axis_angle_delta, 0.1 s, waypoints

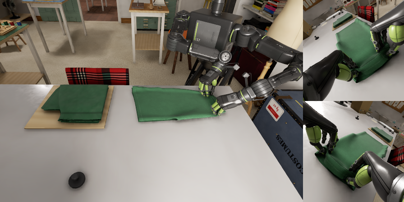R 362 210 21, 13 19 -97, 93 -35 6, 20, tips 16 15 124, 21 48 125, 4 53 125, -13 51 122, -28 49 109. L 430 311 19, -13 -19 -97, -68 73 -5, 8, tips 16 -35 125, 22 -52 126, 4 -64 125, -13 -65 121, -28 -54 109. Base. Camera 1150 460 618, -58 -49 -66, -66 75 3

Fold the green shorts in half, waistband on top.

right position: -0.1 0.0 -0.3; rotation: -0.47 0.24 0.85 0.5; gripper: 1.7; thumb: -0.1 0.1 0.0; index: 0.0 -0.1 0.0; middle: 0.0 -0.5 0.0; ring: 0.0 -0.2 -0.1; little: 0.0 0.0 0.0
left position: -0.1 0.1 -0.3; rotation: 0.48 0.05 0.87 0.9; gripper: 0.1; thumb: 0.4 -3.6 -1.8; index: -0.3 2.1 -1.0; middle: 0.0 1.0 -0.3; ring: 0.0 0.4 -0.1; little: 0.0 -0.1 0.0
base: 0.0 0.0 0.0
